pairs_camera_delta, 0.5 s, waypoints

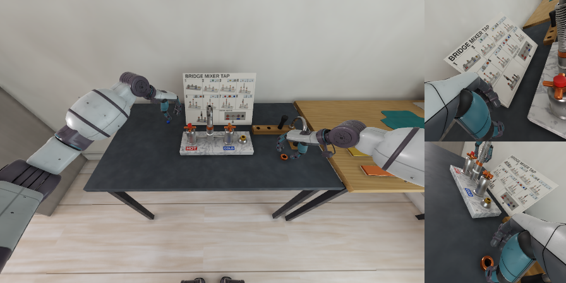R 375 50 710, -2 62 78, -63 -61 47, 46, tips 21 25 153, 34 91 155, 9 91 154. L -217 -150 783, 2 63 78, -59 63 -50, 32, tips 21 -32 153, 34 -84 154, 9 -84 154. Base. Head 0 50. Camera 1412, 0 -64 -77

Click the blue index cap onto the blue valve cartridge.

R: position x=+0 y=+0 z=+0 grip=+1 thumb thumb_x=+0 thumb_y=+0 thumb_z=+0 index index_x=+0 index_y=+0 index_z=+0 middle middle_x=+0 middle_y=+0 middle_z=+0 | L: position x=-63 y=-15 z=+86 rotation rx=+0.4 ry=-0.2 rz=+0.0 grip=+1 thumb thumb_x=+0 thumb_y=+0 thumb_z=+0 index index_x=+0 index_y=+0 index_z=+0 middle middle_x=+0 middle_y=+0 middle_z=+0 | base forward=+0 left=+0 turn_left=+0.0
